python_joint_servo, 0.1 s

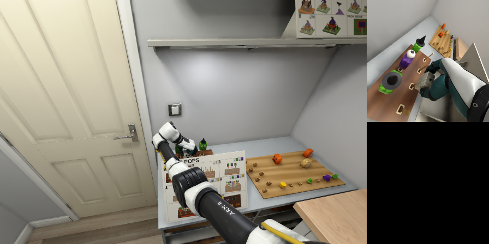R joints 54 -5 35 -39 -99 105, 592 -291 158, 0 0 -100, -23 -97 0, 41, tips 15 16 124, 24 73 125, 6 73 125, -10 43 56, -22 42 50. Torso joints 456. Base. Head -23 33. Camera 75 -38 759, 77 -33 -55, -40 -92 0
arm.servo_j([0.935, -0.081, 0.611, -0.673, -1.726, 1.831])
arm.gripper.move(0.041)
arm.move_thumb(0.015, 0.016, 0.124)
arm.move_index(0.024, 0.073, 0.125)
arm.move_middle(0.006, 0.073, 0.125)
arm.move_ring(-0.010, 0.043, 0.056)
arm.move_little(-0.022, 0.042, 0.050)
torso.move(0.456)
base.move(0.000, 0.000, 0.000)
head.move(-0.409, 0.574)

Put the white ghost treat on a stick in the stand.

arm.servo_j([0.938, -0.079, 0.586, -0.670, -1.708, 1.843])
arm.gripper.move(0.027)
arm.move_thumb(0.016, 0.028, 0.122)
arm.move_index(0.023, 0.067, 0.124)
arm.move_middle(0.006, 0.067, 0.123)
